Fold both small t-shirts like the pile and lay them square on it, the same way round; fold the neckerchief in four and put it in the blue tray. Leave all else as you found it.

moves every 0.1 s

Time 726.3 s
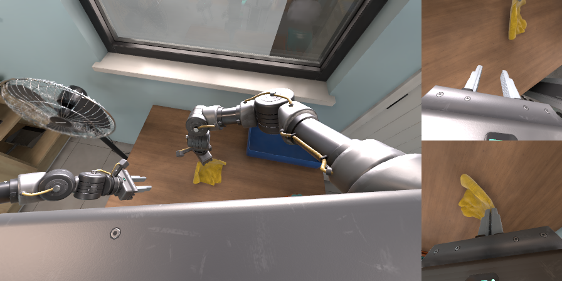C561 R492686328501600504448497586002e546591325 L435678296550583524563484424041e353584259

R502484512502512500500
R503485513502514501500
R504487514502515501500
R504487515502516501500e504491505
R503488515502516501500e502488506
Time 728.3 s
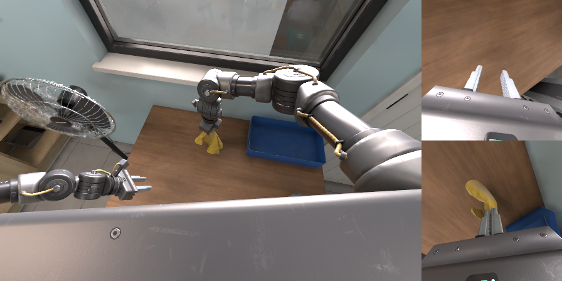C561 R503669358503599515553485583002e555579332 L435679296550583524563484424041e353584258

R512497512502516502500
R512497512502516502500
R512498511501516503500
R513498511501516503500
R514499511501516503500
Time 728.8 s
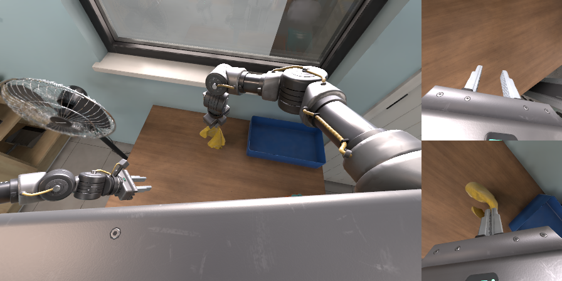C561 R509667364503598517575486565002e560580332 L435679296550583524563484424041e353584258

R513499510501516502500
R514499510501516502500e509498501
R514498510501515503500
R516498510501515503500
R517499508500516503500
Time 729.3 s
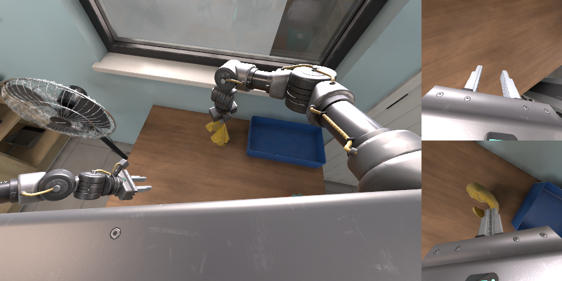C561 R516667369503598518590489542002e566580333 L435678296550583524563484424041e353584258

R517499507500516503500
R517499507501516503500
R518499506501516503500
R519499505501516503500
R519500504500514502500
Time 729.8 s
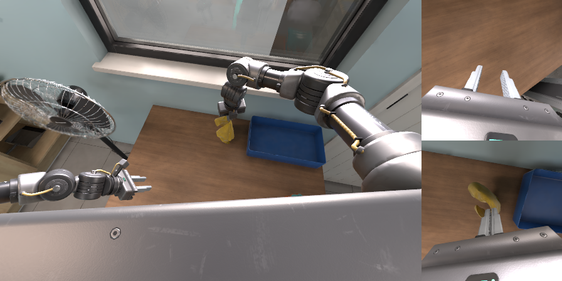C561 R525666372503598518599494514002e573581332 L435678296550583524563484424041e353584258

R520500502500513502500
R519500501500511502500
R519500501500510502500
R518500500500509501500
R517500500501508501500
